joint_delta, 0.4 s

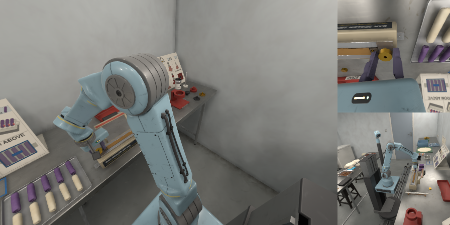R joints 7 13 28 117 -24 59 -2, 441 113 82, 0 0 -100, -19 98 0, 35. Torso joints 401. Base. Camera -2 121 550, 53 -58 -62, -74 -68 0

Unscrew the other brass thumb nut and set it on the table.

R425507404480524501955500 B500500500
